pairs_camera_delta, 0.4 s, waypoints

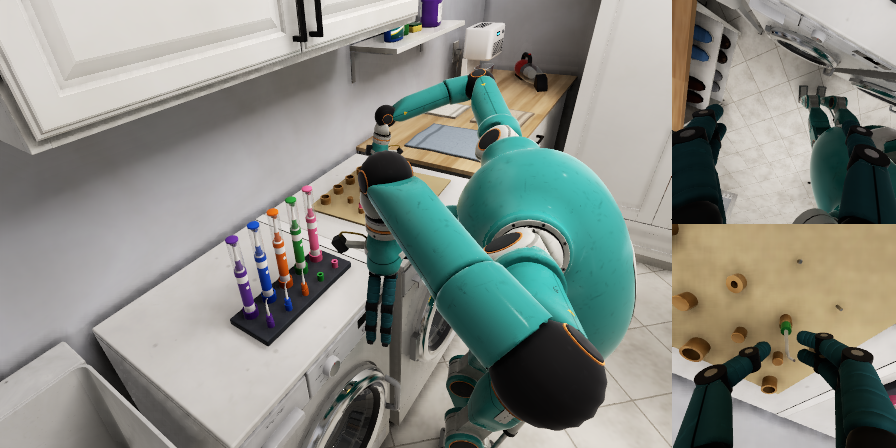R 131 -150 1442, -13 84 52, 20 54 -82, 29, tips 0 -23 146, 12 22 146, -12 23 146. L 84 131 686, 7 83 55, 26 -54 80, 126, tips 0 75 145, 12 -74 147, -12 -74 147. Base. Camera 772, -7 -83 -55

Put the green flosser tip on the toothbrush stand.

R: position x=+3 y=+35 z=+24 rotation rx=+0.6 ry=-0.1 rz=+0.0 grip=+1 thumb thumb_x=+0 thumb_y=+0 thumb_z=+0 index index_x=+0 index_y=+0 index_z=+0 middle middle_x=+0 middle_y=+0 middle_z=+0 | L: position x=+0 y=+0 z=+0 | base forward=+0 left=+0 turn_left=+0.0
